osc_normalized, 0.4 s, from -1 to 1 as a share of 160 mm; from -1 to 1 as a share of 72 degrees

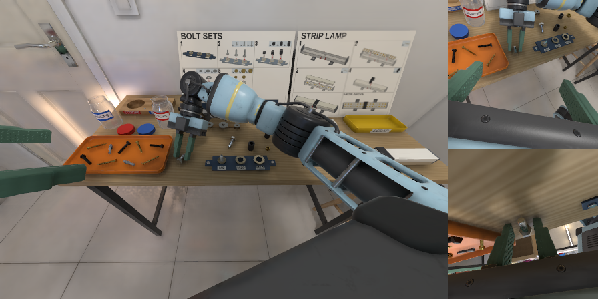R 557 -5 816, -50 43 -75, -66 -75 0, 28. L 428 145 1025, 43 -64 -64, -81 -58 3, 110. Base. Head -20 48. Camera 226 -27 1177, 63 -23 -74, -34 -94 0

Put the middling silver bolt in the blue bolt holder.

[0.001, -0.003, -0.004, 0.000, 0.000, 0.000, 0.85, 0.000, 0.000, 0.000, 0.000, 0.000, 0.000, -1.00, 0.000, 0.000, 0.000, 0.000, 0.000]
